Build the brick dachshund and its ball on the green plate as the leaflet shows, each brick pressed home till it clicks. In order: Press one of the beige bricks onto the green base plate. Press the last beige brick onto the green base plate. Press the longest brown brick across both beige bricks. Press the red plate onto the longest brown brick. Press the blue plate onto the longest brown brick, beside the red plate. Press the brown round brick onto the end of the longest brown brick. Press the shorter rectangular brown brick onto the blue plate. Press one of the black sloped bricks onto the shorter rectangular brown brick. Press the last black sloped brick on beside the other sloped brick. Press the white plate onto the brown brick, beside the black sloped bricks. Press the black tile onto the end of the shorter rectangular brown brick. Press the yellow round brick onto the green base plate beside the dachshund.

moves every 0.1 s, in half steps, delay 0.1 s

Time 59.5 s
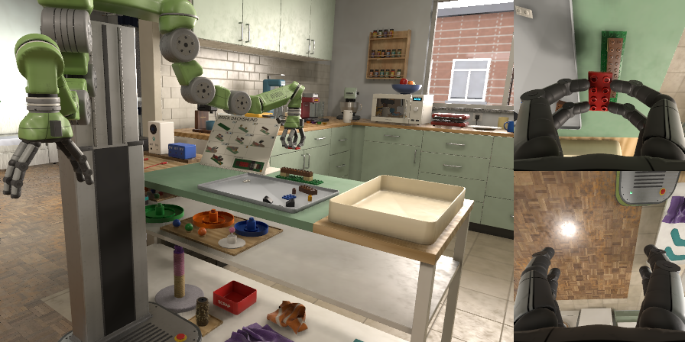C512 R395551443500600500561500580126t518426647i518574647m482574647r482426647e374515511 L543563681500600499560501580026t518521630i518480630m482479630r482520630e480511638

L511484533
L504490520
L500494508
L498498502502500498500
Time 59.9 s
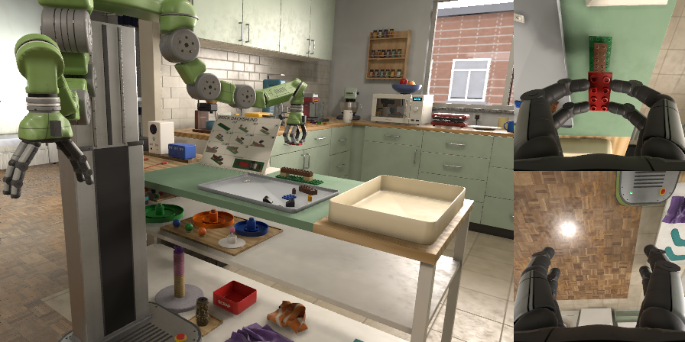C512 R395551442500600500561500580126t518426647i518574647m482574647r482426647e374515511 L545561686500600499559501581026t518521630i518480630m482479630r482520630e483507641

hold
L498498498
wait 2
Li500514492m500514493
L495498497
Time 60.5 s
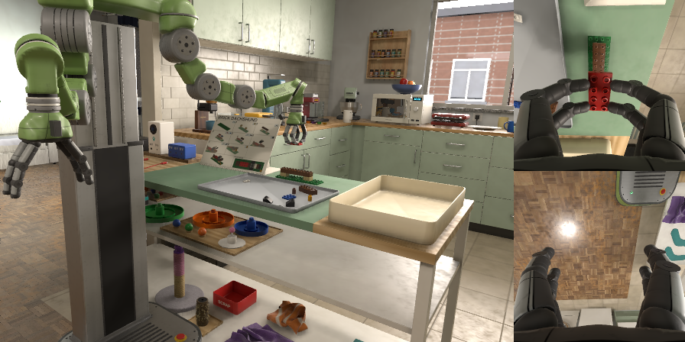C512 R395551442500600500561500580126t518426647i518574647m482574647r482426647e374515511 L545561687501600500559499581026t518521630i518480630m482479630r482520630e482507641

hold
hold
hold
hold
R498508500 L498506500
